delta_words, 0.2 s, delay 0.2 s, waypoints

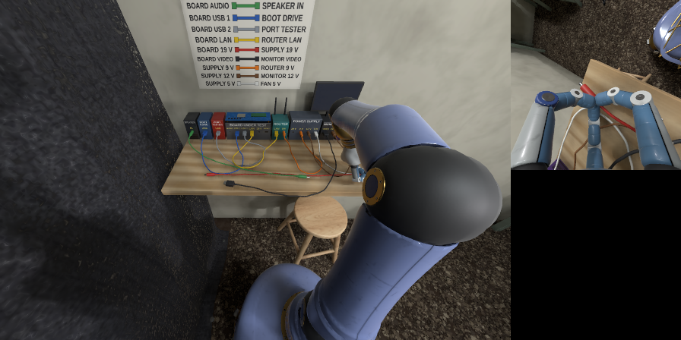R 365 410 398, 54 84 -10, -82 54 16, 2, tips 0 -9 130, 8 3 133, -8 1 133. Base. Head 0 44. Camera 440, 0 69 72, 100 0 0

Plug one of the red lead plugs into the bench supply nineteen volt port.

R right 47 up 31 away 10 close 2t500504498i488495492m513496491 B500500500 E498500
